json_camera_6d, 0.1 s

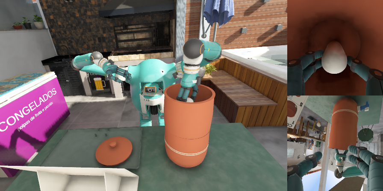R -103 -84 741, 73 58 -35, 58 -26 78, 55, tips 0 -37 145, 12 35 147, -12 35 147. L 197 34 626, 7 88 47, 75 -35 56, 44, tips 0 31 145, 12 -31 147, -12 -30 146. Base. Camera 639, -8 -89 -44
{"right": {"position": [-0.103, -0.084, 0.741], "rotation": [-0.361, 0.772, 0.524, 0.578, -0.256, 0.775], "gripper": 0.055, "thumb": [0.000, -0.037, 0.145], "index": [0.012, 0.035, 0.147], "middle": [-0.012, 0.035, 0.147]}, "left": {"position": [0.197, 0.034, 0.626], "rotation": [-0.655, -0.316, 0.686, 0.752, -0.353, 0.556], "gripper": 0.044, "thumb": [0.000, 0.031, 0.145], "index": [0.012, -0.031, 0.147], "middle": [-0.012, -0.030, 0.146]}, "base": [0.000, 0.000, 0.000]}

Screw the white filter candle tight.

{"right": {"position": [-0.103, -0.085, 0.742], "rotation": [-0.361, 0.772, 0.523, 0.578, -0.255, 0.775], "gripper": 0.056, "thumb": [0.000, -0.037, 0.145], "index": [0.012, 0.036, 0.147], "middle": [-0.012, 0.036, 0.147]}, "left": {"position": [0.197, 0.034, 0.626], "rotation": [-0.227, -0.449, 0.864, 0.971, -0.171, 0.166], "gripper": 0.030, "thumb": [0.000, 0.019, 0.142], "index": [0.012, -0.021, 0.145], "middle": [-0.012, -0.022, 0.145]}, "base": [0.000, 0.000, 0.000]}
